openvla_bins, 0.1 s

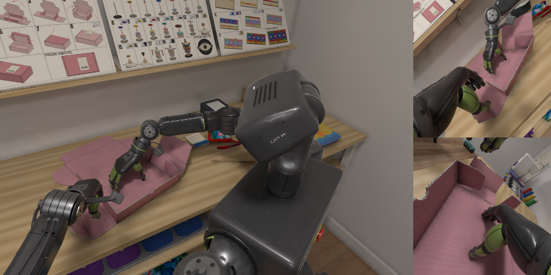R -286 172 969, -5 83 56, -80 31 -52, 90, tips 15 -6 124, 21 99 125, 4 99 125, -13 100 122, -28 100 105. L -311 196 742, -5 67 74, 21 73 -65, 39, tips 15 -20 125, 21 -74 125, 4 -75 125, -12 -75 122, -27 -76 109. Base. Camera 1466, 2 -82 -57

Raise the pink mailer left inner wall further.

128 128 128 128 128 128 200 128 128 128 128 128 128 128 128 128 128 128 128 128 128 128 120 131 127 132 137 135 100 128 128 128 128 127 128 128 127 128 128 128 128 128 128 128 128 128 128
